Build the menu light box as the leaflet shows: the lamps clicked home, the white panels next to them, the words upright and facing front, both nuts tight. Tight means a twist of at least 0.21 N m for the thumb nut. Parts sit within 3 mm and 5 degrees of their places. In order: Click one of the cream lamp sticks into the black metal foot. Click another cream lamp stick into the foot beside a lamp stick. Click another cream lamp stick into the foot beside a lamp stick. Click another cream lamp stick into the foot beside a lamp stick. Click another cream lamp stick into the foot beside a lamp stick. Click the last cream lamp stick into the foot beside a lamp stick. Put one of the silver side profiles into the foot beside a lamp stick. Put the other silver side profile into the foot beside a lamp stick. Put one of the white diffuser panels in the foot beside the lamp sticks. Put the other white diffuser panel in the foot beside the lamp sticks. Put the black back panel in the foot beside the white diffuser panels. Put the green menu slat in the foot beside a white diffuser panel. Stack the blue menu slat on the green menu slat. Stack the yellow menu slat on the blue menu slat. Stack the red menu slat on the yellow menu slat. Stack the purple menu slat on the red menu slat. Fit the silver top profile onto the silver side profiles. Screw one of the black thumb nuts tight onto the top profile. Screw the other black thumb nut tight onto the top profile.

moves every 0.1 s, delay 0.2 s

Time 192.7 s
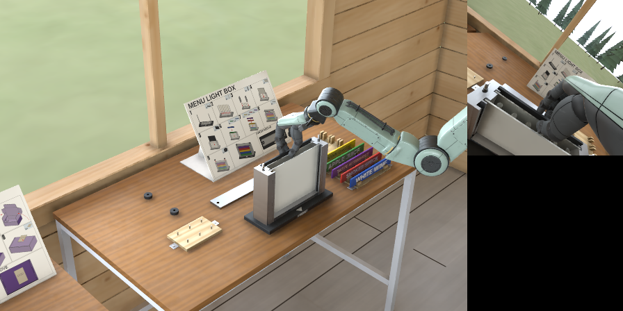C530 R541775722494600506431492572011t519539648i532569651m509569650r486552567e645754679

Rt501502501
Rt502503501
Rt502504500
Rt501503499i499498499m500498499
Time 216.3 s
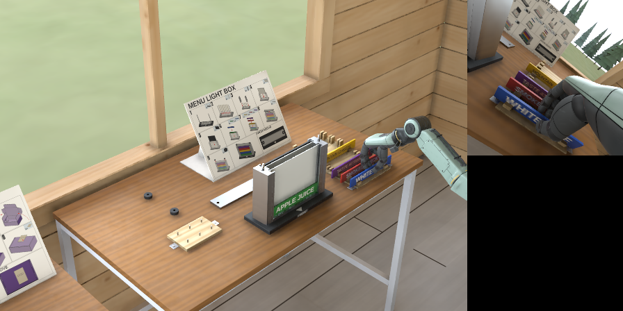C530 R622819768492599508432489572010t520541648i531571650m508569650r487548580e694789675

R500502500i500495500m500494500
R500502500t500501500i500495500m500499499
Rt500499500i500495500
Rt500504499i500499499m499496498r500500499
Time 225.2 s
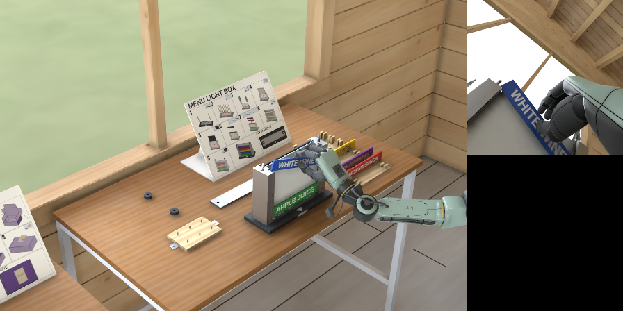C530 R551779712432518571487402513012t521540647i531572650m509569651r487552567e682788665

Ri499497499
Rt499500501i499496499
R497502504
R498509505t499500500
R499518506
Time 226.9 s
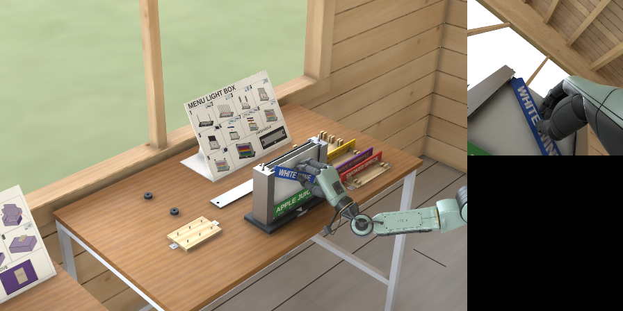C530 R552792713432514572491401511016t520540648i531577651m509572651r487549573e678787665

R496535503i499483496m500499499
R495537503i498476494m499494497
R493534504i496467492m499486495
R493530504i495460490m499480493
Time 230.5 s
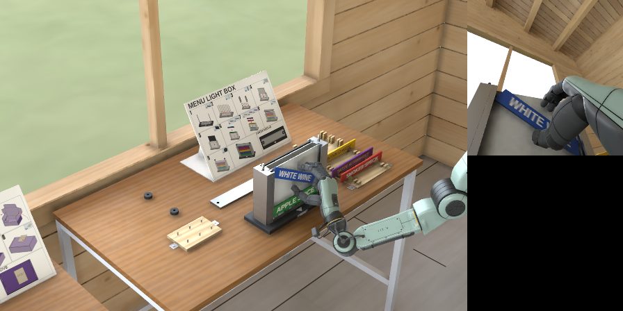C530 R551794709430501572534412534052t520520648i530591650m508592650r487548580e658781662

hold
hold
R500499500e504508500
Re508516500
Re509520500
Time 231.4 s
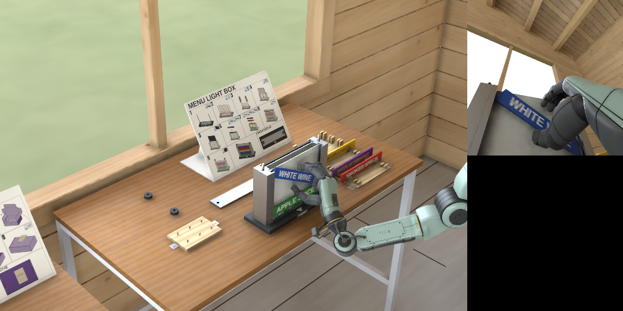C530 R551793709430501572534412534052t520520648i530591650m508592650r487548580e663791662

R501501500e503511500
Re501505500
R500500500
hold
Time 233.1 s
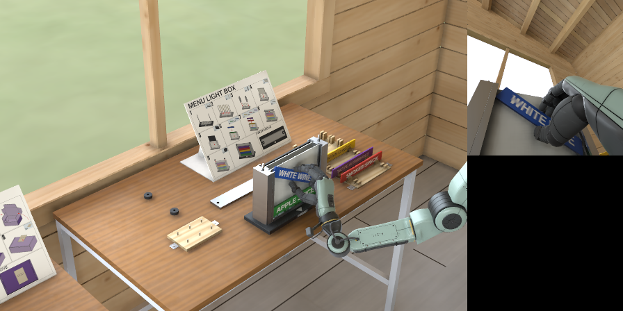C530 R549794712432496573539413531031t519529649i531579650m508579650r487548580e658793663

Rt500506499
Rt500504499i500499500m500497499
Rt501507498i500497499m500495498r500500498
Rm500495499r500500497
Rt500505499m500497499
R500500501t500501500i500501500m500499500r500500501
Rt500499500m500501500r500500503
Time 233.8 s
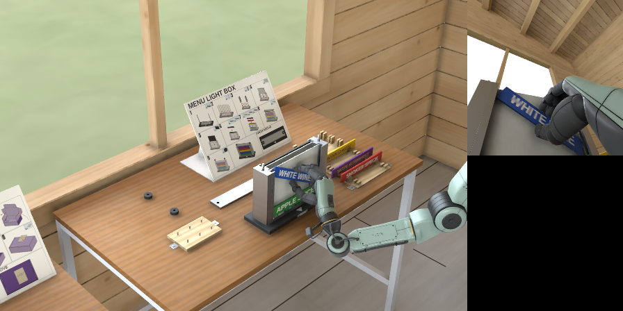C530 R549794712432496574539413531027t519532648i531578649m508579649r487548577e658793663

R500500501t500499500i500502500m500502500r500500502
Rt500498500i500502500m500503500
R500500500i500503500
Rt500496500i500504500m500504500
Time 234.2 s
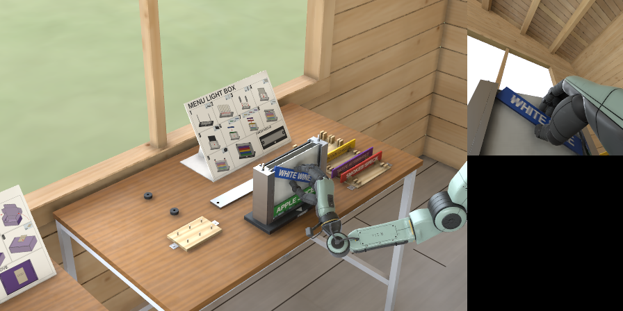C530 R549794712432496574539413531030t519531649i531580649m508580649r487548579e658793663

R500500501498498498500t500493500i500506500m500506500
R501499501495497496500t500493500i500504501
R501498500496498497500t500494501i500503501
Rt500499500
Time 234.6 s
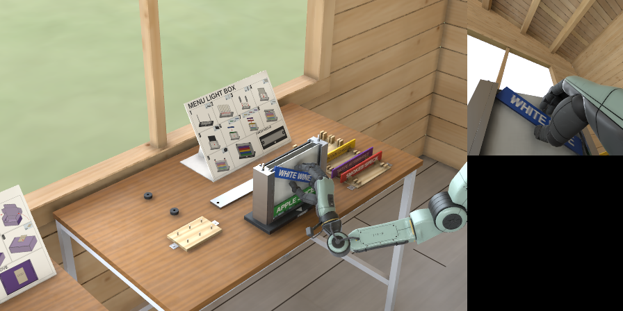C530 R549794712431501572535413535043t519525649i531586649m508587649r487548579e662795663

Rt500501500
R500501500t500502500
hold
hold
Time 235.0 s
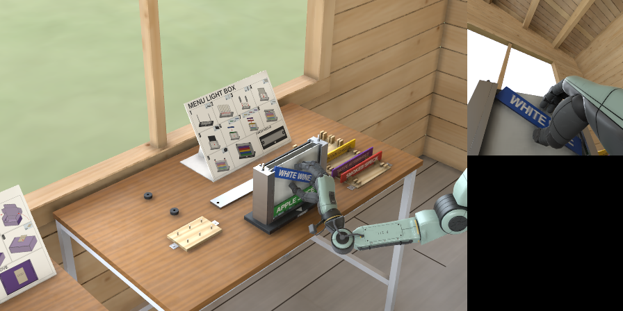C530 R549793712430503572534413536045t519524649i531587650m508588649r487548579e663795663

R499499502499499499500t500504500i500496500m500497501
R498498503498498497500t500506500i500494500m500496501
Rm500495500
R498500503499499499500t500505500i500494500m500494500
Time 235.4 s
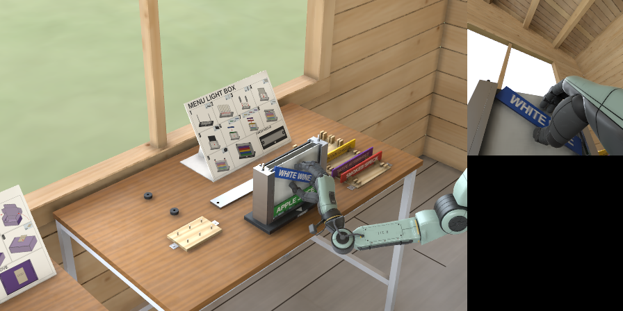C530 R549793712429505571532413538038t520528649i531585650m508585650r487548579e665796663

Rt500505500i500494500m500494500
Rt500505500i500494500m500495500
Rt500499500i500494500m500494500
Rt500503499i500498499m500498499
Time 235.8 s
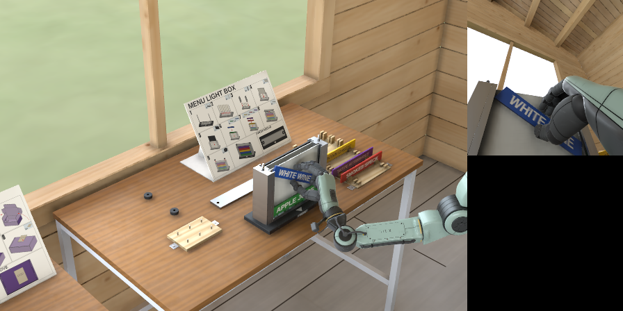C530 R549793712429505570532413538028t520532649i531579650m508579650r487548579e666796663

Rt500508498i499496499m499497499r500500499
Rr500500497
R498501502t501508498m500497499r500500496
hold
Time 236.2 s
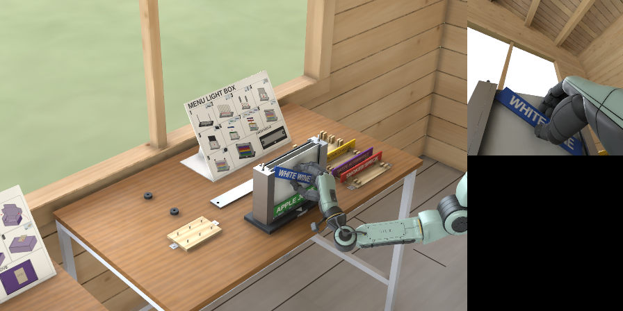C530 R549793712429505570531413539024t519534648i531577650m508576650r487548579e666796663

Rt501505499i500496499r500501498
hold
R498501502t500504499i500497499m500498499
R500501499t500501500i500499500m500499500r500499500
R503501497t500499500i500501500m500501500r500499501
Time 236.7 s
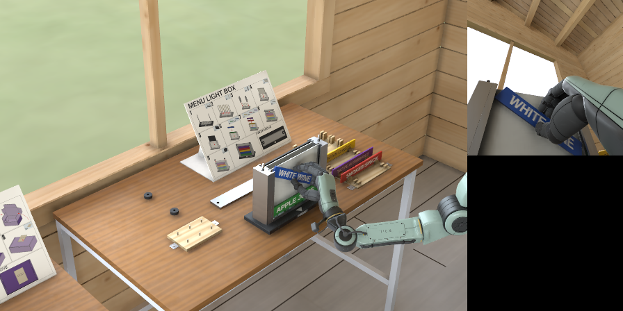C530 R549793712429506570531413539021t519536648i531576650m508576650r487549574e666796663

R506500494
R508499491t500499500i500502500m500502500
R508499492t500497500i500504500m500504500r500500501
R506500494r500500503
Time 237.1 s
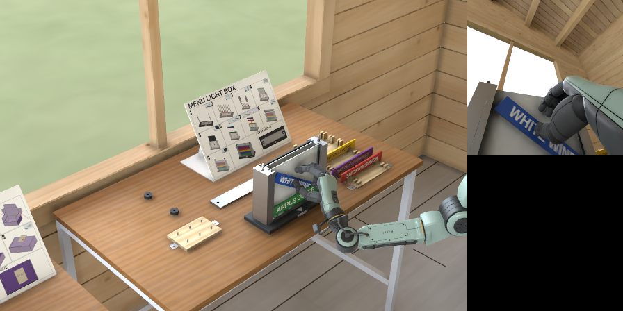C530 R551793710429506570531413539023t519535648i531577650m508577650r487548575e668797662

R503501497r500500503
R501500499r500500503
Rt500499501
hold
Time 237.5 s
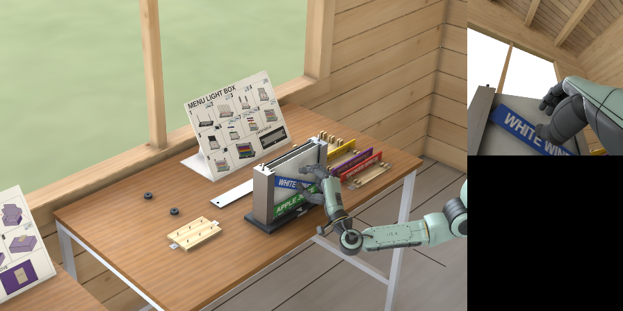C530 R553793708429506570531413539029t519532648i531581650m508580650r487548579e670798662

hold
Rt500495501i499506502m499496497
Rt500482502i496521503m498481484
Rt501469501i495533501m499475464
Rt501465498i492531497m500480453
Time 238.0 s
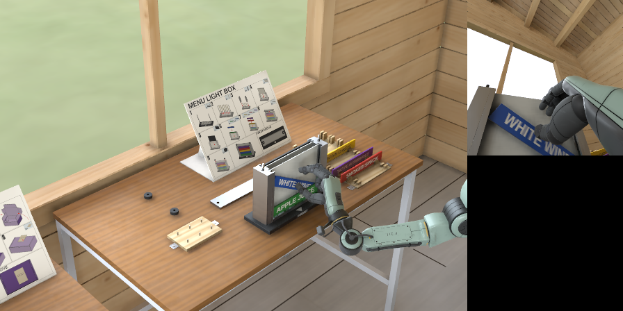C530 R553793708429506570531413539038t519525650i530590653m507572644r487548579e670798662

Rt500473496i493522495m501492461
Rt500486497i495511496m501498482
Rm501499493
Ri499501500m500500497
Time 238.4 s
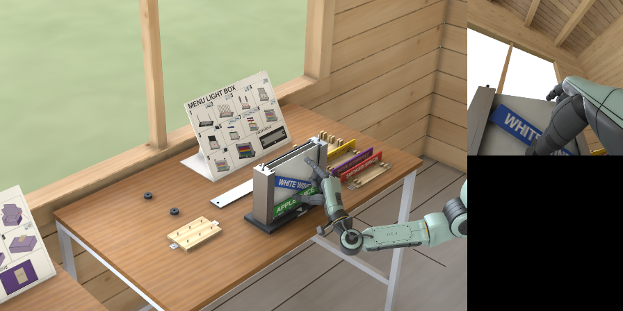C530 R553793708429506570531413539081t519488648i521624649m507552593r487548579e670798662

hold
R500501500t500506501i499491502
R498503499500501501500t500510501i499488501
R495506498501501502500t500511501i500490501
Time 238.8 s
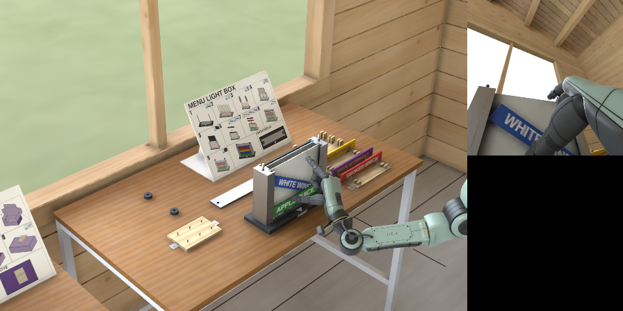C530 R553793708429506570531413539079t520489648i520622649m508552590r487548579e670798662

R494508498501501502500t500511500i500493500
R494508499501501501500t500510500i500492500
R494508499501501501500t500510500i500490500
R494507498501501502500t500509496i500489494
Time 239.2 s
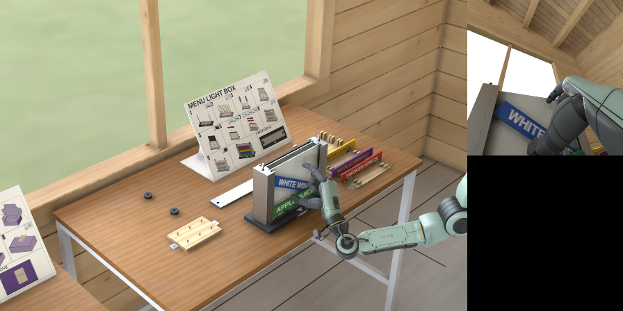C530 R551796707430503571534414537058t520504649i519609650m507552590r487548579e664796662

R494508498500501502500t500510490i500489489
R494507499500501501500t502510484i502491484
R496504499t501506488i501497492
R499502500500500500500t501505490i501497492
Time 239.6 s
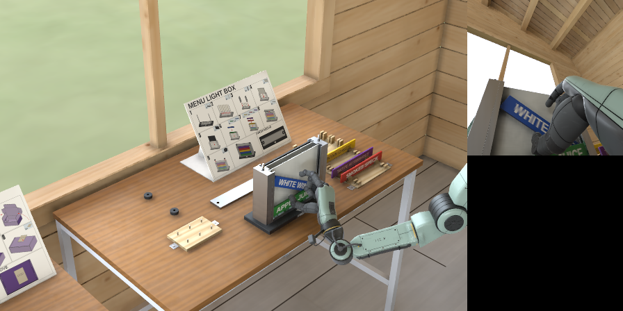C530 R548799707431500572537414535036t521518638i520593638m507552590r487548579e657793661

Rt501503496i501497496
Rt501503497
Rt501501499
hold
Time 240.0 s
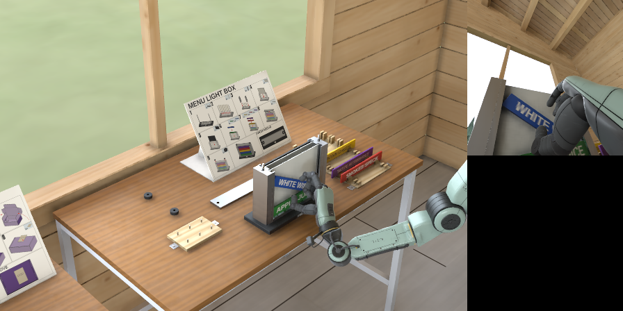C530 R548800707431500572537414535029t522523629i522589631m507552590r487548579e656792661

Rt499500500
Rt499500500
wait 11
R497500504
R494500509501501501500
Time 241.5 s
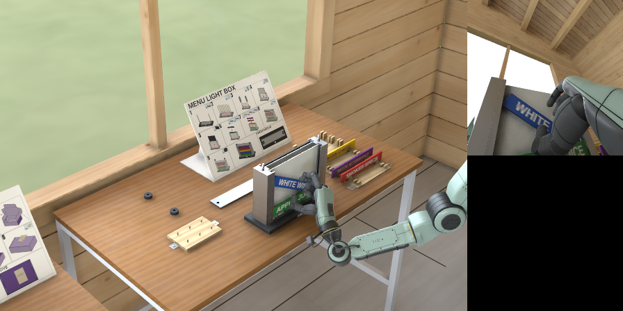C530 R548800707431500572537414535028t522524629i522589631m508552590r487548579e656792661

R491500512
R491501512
R493500510
R495500507500500500500
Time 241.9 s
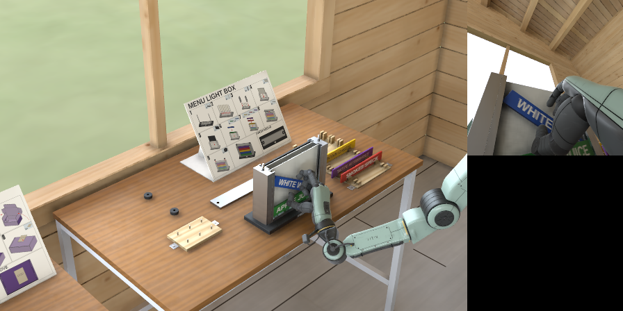C530 R544800711432498573538414534028t522524629i522589631m507552590r487548579e650789663

R496500504
R496500503
hold
hold
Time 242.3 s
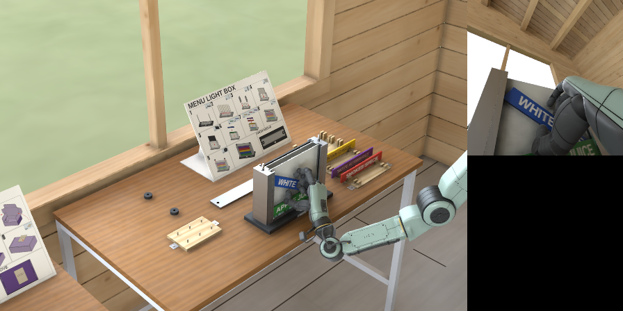C530 R543800713431499573538414535028t521524629i522589631m507552590r487548579e648788663

R498501504t502499500
hold
R498501503
R500500501
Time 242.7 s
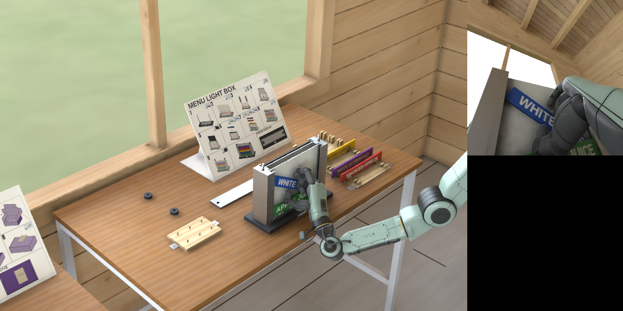C530 R543800713431500572537414535028t521524628i522589631m507552590r487548579e649788663

R501500498
R498498496
R494494493
R491492492
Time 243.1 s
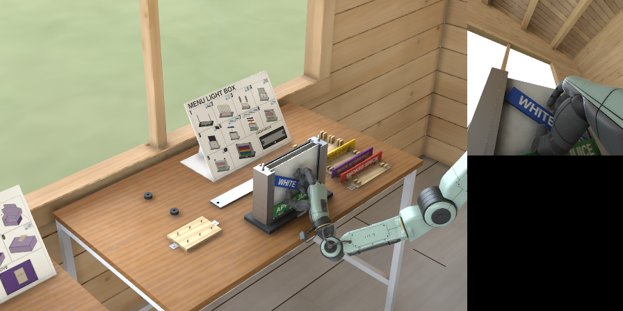C530 R543799712431499573538414535028t522523629i522589631m507552590r487548579e649788663

R490492492
R491492492t499500500
R493494494
R495496497
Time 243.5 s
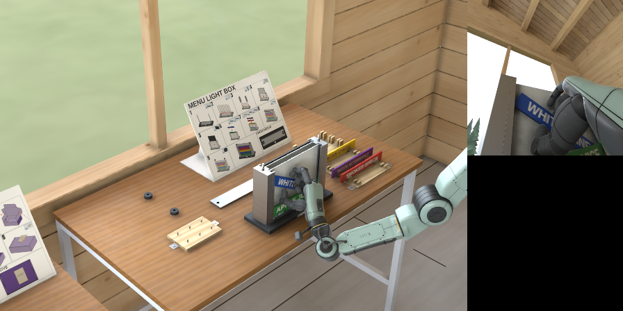C530 R539797709432499573538414534029t523523629i522589631m507552590r487548579e645786661

R497499500
R498501502
hold
hold
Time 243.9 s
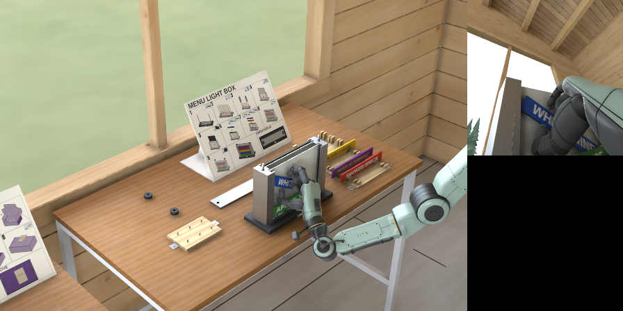C530 R537796708432498573538414534028t522523629i522589631m507552590r487548579e643784661

hold
R499499501t500502500i500496500
Rt501504500i501495500
Rt501505500i501495500
Rt500505500i500495500
Ri501495500
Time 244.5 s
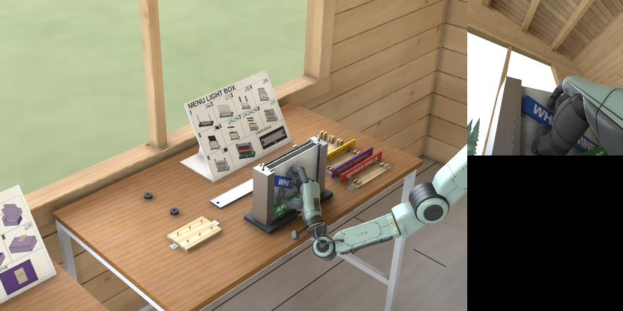C530 R537795708432498573538414534024t522526629i523585630m507552590r487548579e642784661

Ri501495500
Rt500497500i501495500
Rt500501499i500498499m500500499
Rt501503499i500498499m500500497r500500497
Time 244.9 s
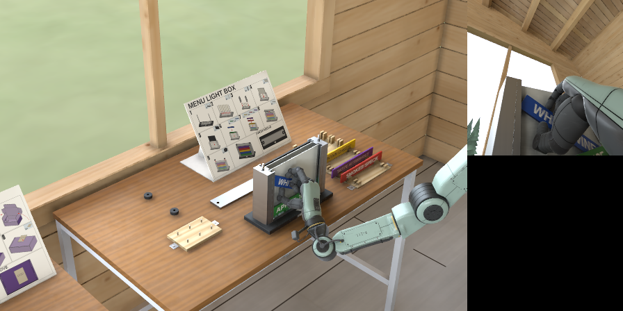C530 R537795708432498573538414534019t522528629i524579631m508552590r487548579e642784661

Rt500504499i500497499m501500496
Ri500496499m501500496r500500497
Rm500500497r500501497
Rm500500498
hold
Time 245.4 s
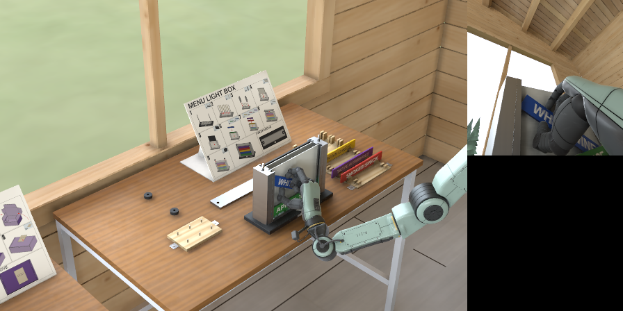C530 R537796708432498573538414534017t522530629i523580630m508552585r487548576e642784661

hold
R500499501500500501500
R500497500499500501500
R500495500499500501500
R501494500499500501500t500503499i501494498m500500498r500500499
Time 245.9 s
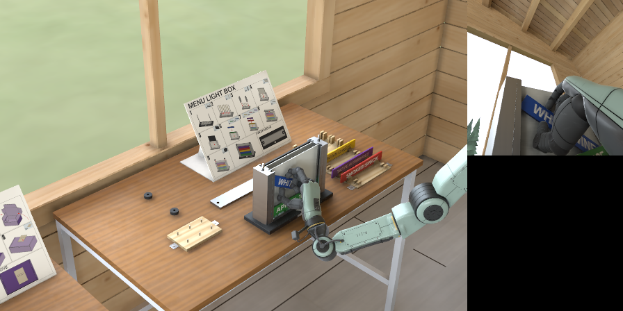C530 R537795708432498573539415535017t522530629i523580630m508552584r487549574e643784661

R501492500
R501490500t500504498i501493497m500501497r500501498
R500488500500500501500
R500487500t499505497i501492497m500501498r500501497
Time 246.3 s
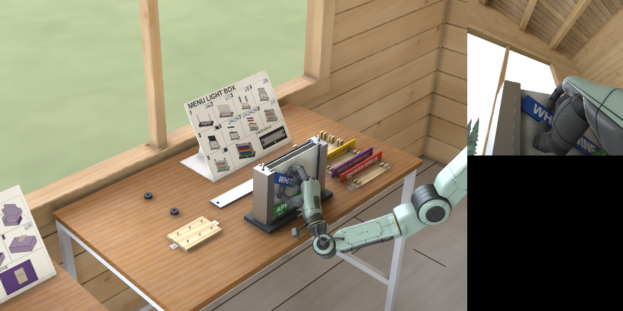C530 R537792708432499573540415536017t523530629i523580630m508552582r487549573e646786661

R501488500
R501488500500500500500t499507497i501491497m500500498r500500498
R501489500
R500491499i502490496m500500497r500501498
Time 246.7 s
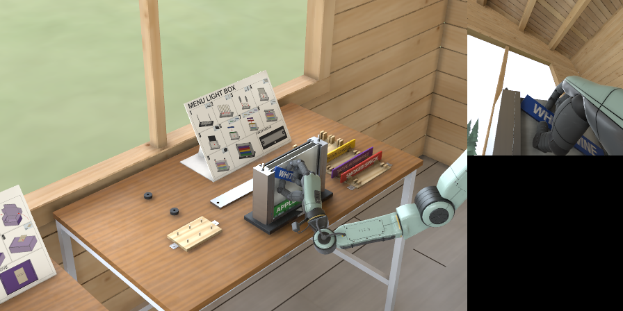C530 R538787708432498573540416536017t523530629i523580631m508554580r487551570e648788661

R500495499500500501500
hold
hold
hold
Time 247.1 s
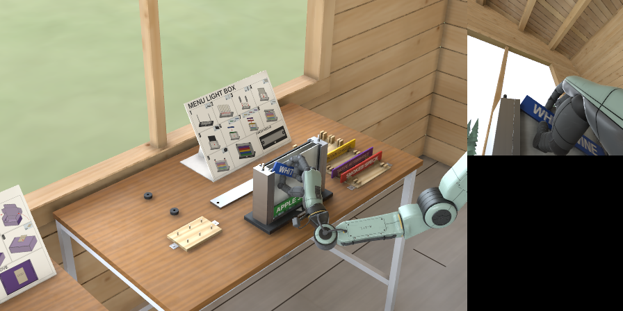C530 R538784708432498573541416536017t522531629i523580631m508554577r487551568e649788661

R502499499
R503500498
R503500497
R502500497
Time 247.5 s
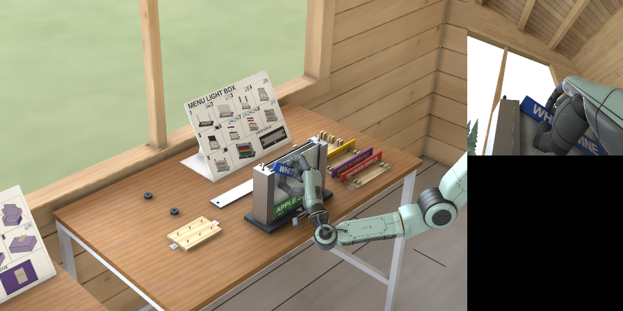C530 R538784708432498573541416536017t522530629i523580631m508554576r487552568e650789661

hold
R501500500
hold
hold
R499500499
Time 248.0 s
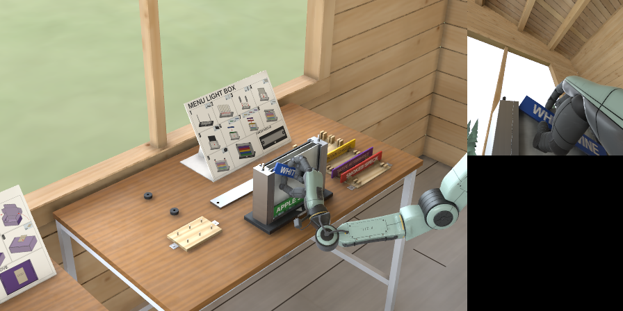C530 R539784707432498573541416536017t522530629i523580631m508554576r487552568e650789661

R498500497
R497500497
R497501497
hold
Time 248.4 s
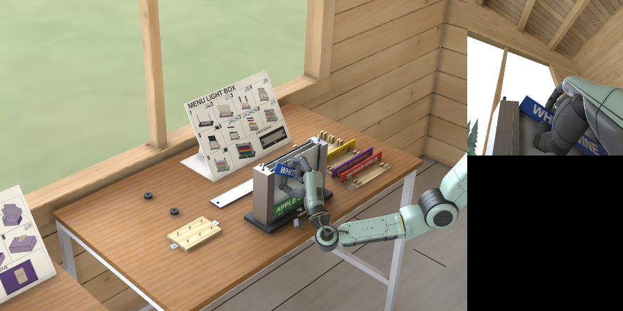C530 R538784706432498573541416536017t522531629i523580631m508554576r487552568e649788660

hold
hold
R499500499501500499500
R499499499502500498500
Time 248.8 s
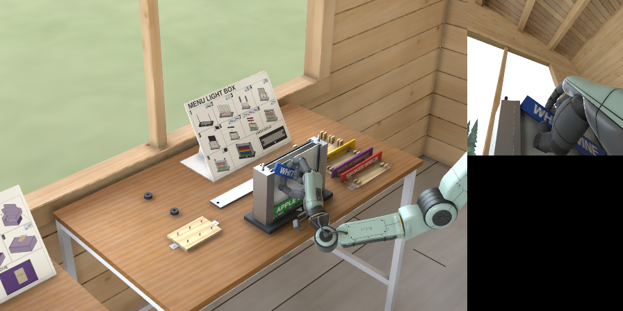C530 R538784706432498573541416536017t522531629i523580631m508554576r487552568e649788660

hold
R499499500501500498500
hold
hold
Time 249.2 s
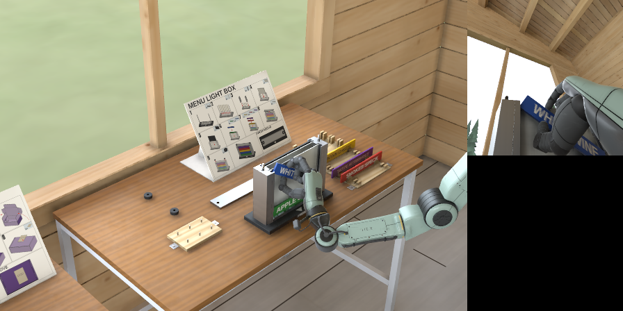C530 R538784706432498573540415535017t522531629i523580631m508554576r487552568e650789661

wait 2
R499499500501500499500
hold
R499499500501500499500
hold
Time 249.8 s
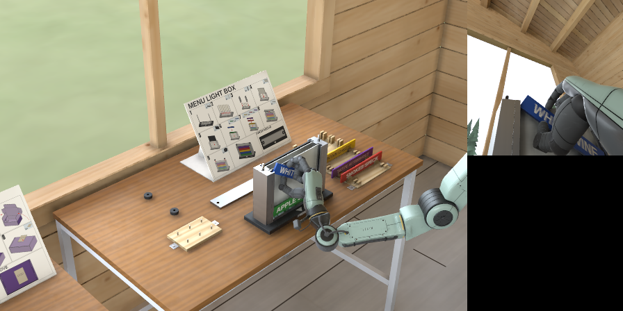C530 R538784706432498573538414534017t522531629i523580631m508554576r487552568e650789661

hold
R499499499501500499500
R499498499502500498500
R499498499503500497500
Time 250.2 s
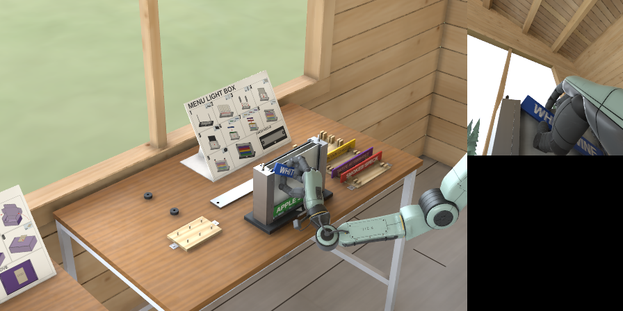C530 R538783707432498573538414533017t522531629i523580631m508554576r487552568e650789661

R499498499503500497500
R499498499503500497500
R499498499
R500498499502500498500
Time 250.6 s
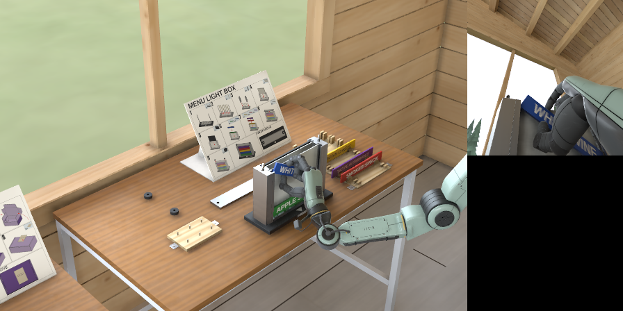C530 R538783707432498573534411530017t522531629i523580631m508554576r487552568e652790662

hold
R500499499501500499500
hold
hold
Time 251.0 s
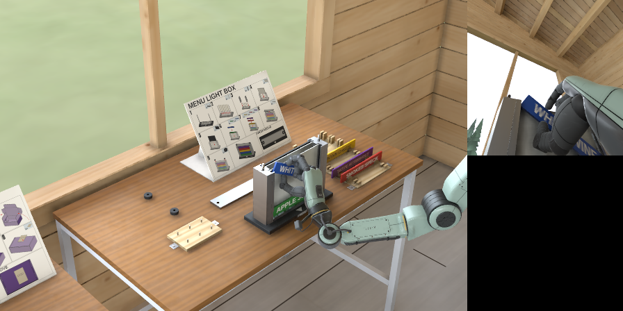C530 R538782707432498573532410528017t522530629i523580631m508554576r487552568e653790662

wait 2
R501500500
R502500501
R502501502
R502501502
hold
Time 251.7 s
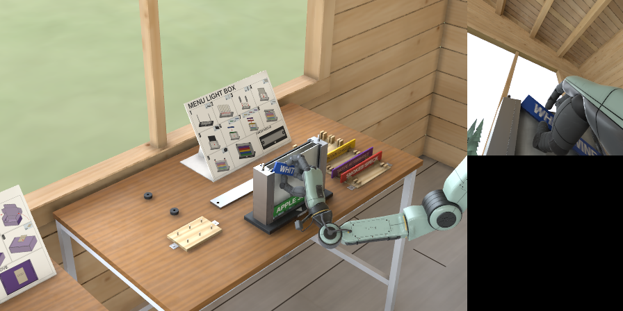C530 R538782707431498573532409528017t523530629i523580631m508554576r487552568e653791662

R501500501
hold
hold
R500500500501500501500
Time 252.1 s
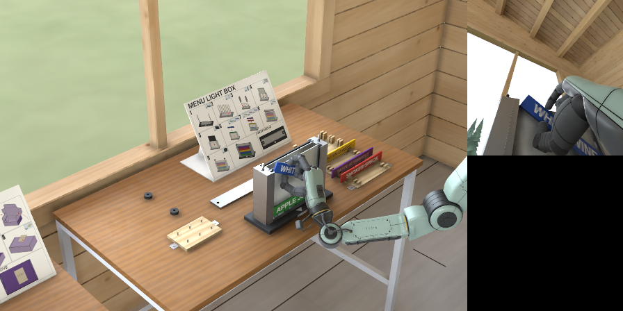C530 R539783707431498573532409528017t523530629i523580631m508554576r487552568e654791662

R499501500503501501500
R499502500503502501500
R499502499503502500500
R499504499503501499500
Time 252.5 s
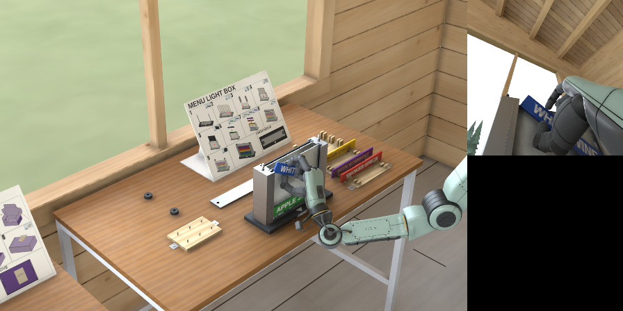C530 R539783707432495573533409525017t523530629i523580631m508554576r487552568e651790662

R498504499502500498500
R498504499502500498500
R499504499502500498500
R499504499502500498500
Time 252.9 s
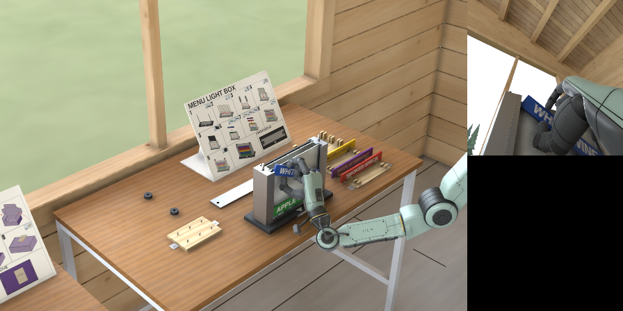C530 R538784707433493574532408521017t523530629i523580631m508554576r487552568e650789662

R499503498502500498500
hold
R499501499
hold
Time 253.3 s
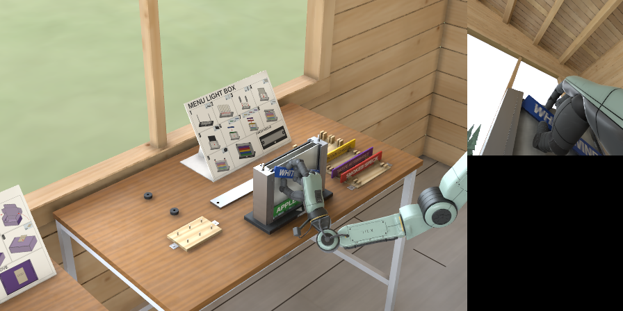C530 R538786707433493574530406519017t523530629i523580631m508554576r487552568e650789663

hold
R499500498
R500500498
R500500497t499508496m500501499r500500499
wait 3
